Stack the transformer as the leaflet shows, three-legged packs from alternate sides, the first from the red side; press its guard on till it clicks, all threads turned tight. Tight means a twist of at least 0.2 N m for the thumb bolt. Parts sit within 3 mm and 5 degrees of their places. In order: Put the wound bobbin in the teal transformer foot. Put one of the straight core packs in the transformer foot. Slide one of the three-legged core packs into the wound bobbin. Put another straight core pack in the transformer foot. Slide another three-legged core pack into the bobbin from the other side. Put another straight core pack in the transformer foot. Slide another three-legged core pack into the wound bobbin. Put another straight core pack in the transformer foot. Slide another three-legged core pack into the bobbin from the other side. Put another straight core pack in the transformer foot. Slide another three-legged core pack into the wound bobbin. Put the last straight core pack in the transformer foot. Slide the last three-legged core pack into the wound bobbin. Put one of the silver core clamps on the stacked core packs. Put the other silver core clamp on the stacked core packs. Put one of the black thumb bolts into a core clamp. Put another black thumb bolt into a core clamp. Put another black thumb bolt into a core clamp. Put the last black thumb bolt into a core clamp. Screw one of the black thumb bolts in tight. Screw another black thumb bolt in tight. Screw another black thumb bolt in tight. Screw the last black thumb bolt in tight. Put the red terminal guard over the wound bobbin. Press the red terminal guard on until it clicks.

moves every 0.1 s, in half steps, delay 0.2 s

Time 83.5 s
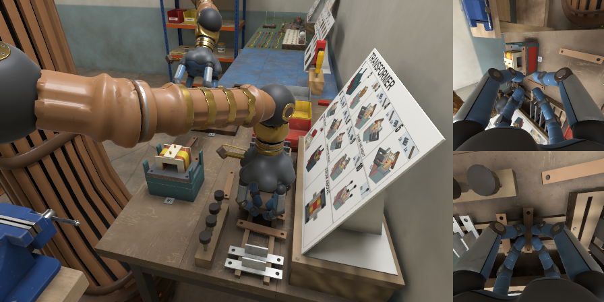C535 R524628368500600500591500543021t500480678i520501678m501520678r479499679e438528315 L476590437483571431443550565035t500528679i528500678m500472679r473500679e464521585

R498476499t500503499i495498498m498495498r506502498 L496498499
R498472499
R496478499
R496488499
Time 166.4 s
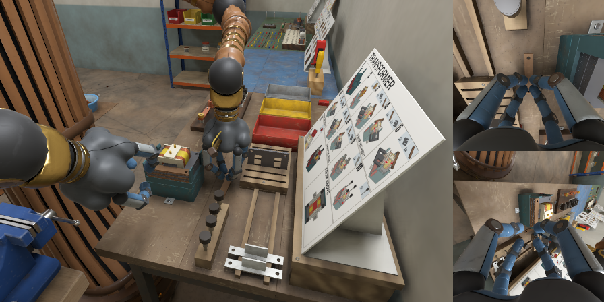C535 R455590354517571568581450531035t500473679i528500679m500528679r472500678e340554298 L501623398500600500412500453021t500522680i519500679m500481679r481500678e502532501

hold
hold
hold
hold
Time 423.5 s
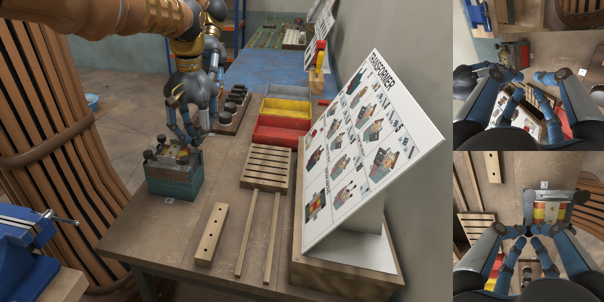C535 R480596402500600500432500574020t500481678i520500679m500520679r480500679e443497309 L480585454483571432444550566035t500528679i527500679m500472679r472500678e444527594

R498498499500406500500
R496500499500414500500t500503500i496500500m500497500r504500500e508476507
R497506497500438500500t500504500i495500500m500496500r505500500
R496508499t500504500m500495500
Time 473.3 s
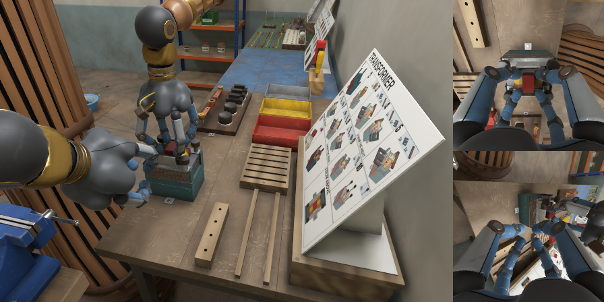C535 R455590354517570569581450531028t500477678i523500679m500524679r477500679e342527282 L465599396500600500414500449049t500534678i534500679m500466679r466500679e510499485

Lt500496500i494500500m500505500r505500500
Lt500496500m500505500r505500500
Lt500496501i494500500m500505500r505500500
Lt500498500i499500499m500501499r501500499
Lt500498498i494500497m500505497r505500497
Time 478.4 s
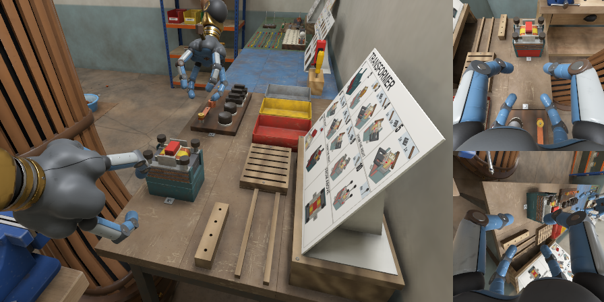C535 R451585338517571568581450531090t500445678i555500679m500555678r445500679e335522282 L480585454483570431419450469089t500555679i555500679m500446679r446500679e456503595

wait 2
R499500502 L498500499
hold
L497500501
hold
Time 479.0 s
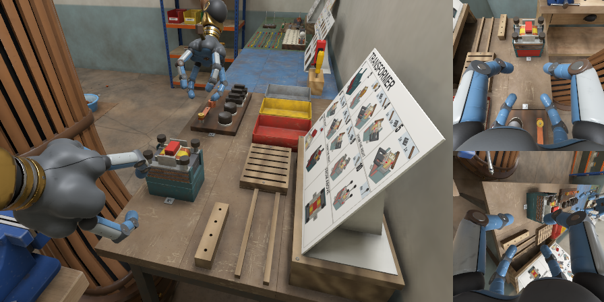C535 R451585338517571568581450531090t500445678i555500679m500555678r445500679e335522282 L480586454483571431419450469089t500555679i555500679m500446679r446500679e456503595

hold
hold
hold
hold
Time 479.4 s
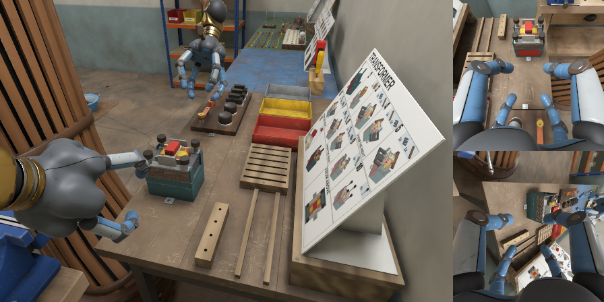C535 R451585338517571568581450531090t500445678i555500679m500555678r445500679e335523282 L480586454483571431419450469089t500555679i555500679m500446679r446500679e456503595

hold
hold
hold
hold
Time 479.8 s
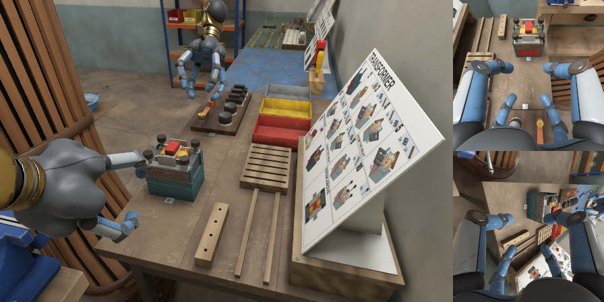C535 R451585338517571568581450531090t500445678i555500679m500555678r445500679e335523282 L480586454483571431419450469089t500555679i555500679m500446679r446500679e456503595

done
